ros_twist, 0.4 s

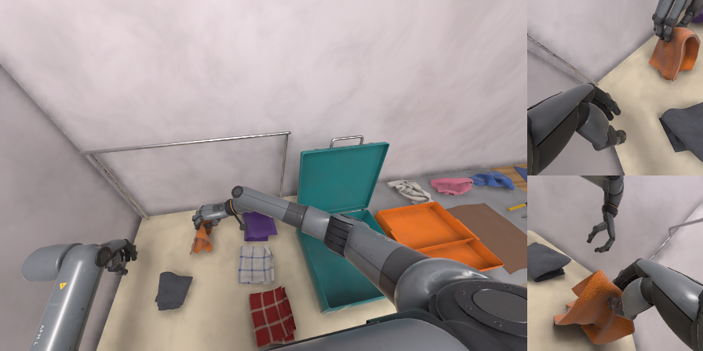R 523 165 109, 1 53 -85, 3 85 53, 7, tips 18 40 121, 25 64 125, 6 63 124, -14 58 121. L 407 393 141, -20 0 -98, -98 -1 20, 30, tips 17 -24 123, 26 -70 125, 6 -70 124, -15 -70 121. Base. Head -10 45. Camera 130 -14 757, 70 -12 -71, -17 -98 0

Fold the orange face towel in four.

right_twist: {linear: {x: 0.005, y: -0.024, z: 0.004}, angular: {x: 0.13, y: -0.01, z: 0.00}}
right_gripper: {position: 0.000}
right_thumb: {thumb_x: 0.000, thumb_y: 0.000, thumb_z: 0.000}
right_index: {index_x: 0.000, index_y: 0.000, index_z: 0.000}
right_middle: {middle_x: 0.000, middle_y: 0.000, middle_z: 0.000}
right_ring: {ring_x: 0.000, ring_y: 0.000, ring_z: 0.000}
left_twist: {linear: {x: 0.000, y: 0.000, z: 0.000}, angular: {x: 0.00, y: 0.00, z: 0.00}}
left_gripper: {position: 0.030}
left_thumb: {thumb_x: 0.000, thumb_y: 0.000, thumb_z: 0.000}
left_index: {index_x: 0.000, index_y: 0.000, index_z: 0.000}
left_middle: {middle_x: 0.000, middle_y: 0.000, middle_z: 0.000}
left_ring: {ring_x: 0.000, ring_y: 0.000, ring_z: 0.000}
cmd_vel: {linear: {x: 0.000, y: 0.000}, angular: {z: 0.000}}
head: {pan: 0.00, tilt: 0.00}
